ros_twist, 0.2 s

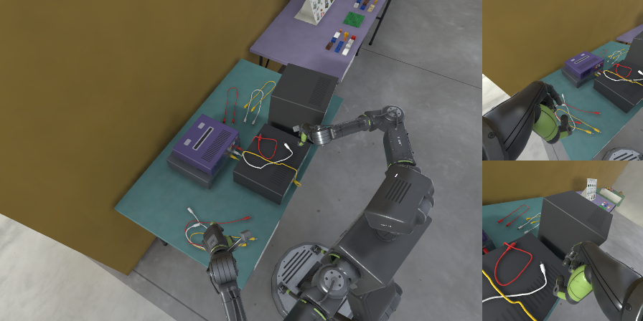R 511 -252 255, 22 16 -96, 58 -82 -1, 11, tips 17 28 107, 18 65 108, 6 44 74, -10 40 66, -22 39 59. L 379 335 418, 0 -42 -91, -100 0 -1, 11, tips 18 -28 106, 17 -66 108, 7 -43 74, -10 -40 66, -21 -40 59. Base. Camera 138 497 1391, 37 -36 -86, -70 -71 0

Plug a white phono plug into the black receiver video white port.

right_twist: {linear: {x: 0.022, y: 0.011, z: -0.036}, angular: {x: 0.03, y: -0.02, z: -0.74}}
right_gripper: {position: 0.011}
right_thumb: {thumb_x: 0.000, thumb_y: 0.000, thumb_z: 0.000}
right_index: {index_x: 0.000, index_y: 0.000, index_z: 0.000}
right_middle: {middle_x: 0.000, middle_y: 0.000, middle_z: 0.000}
right_ring: {ring_x: 0.000, ring_y: 0.000, ring_z: 0.000}
right_little: {little_x: 0.000, little_y: 0.000, little_z: 0.000}
left_twist: {linear: {x: 0.000, y: 0.000, z: 0.000}, angular: {x: 0.00, y: 0.00, z: 0.00}}
left_gripper: {position: 0.011}
left_thumb: {thumb_x: 0.000, thumb_y: 0.000, thumb_z: 0.000}
left_index: {index_x: 0.000, index_y: 0.000, index_z: 0.000}
left_middle: {middle_x: 0.000, middle_y: 0.000, middle_z: 0.000}
left_ring: {ring_x: 0.000, ring_y: 0.000, ring_z: 0.000}
left_little: {little_x: 0.000, little_y: 0.000, little_z: 0.000}
cmd_vel: {linear: {x: 0.000, y: 0.000}, angular: {z: 0.00}}
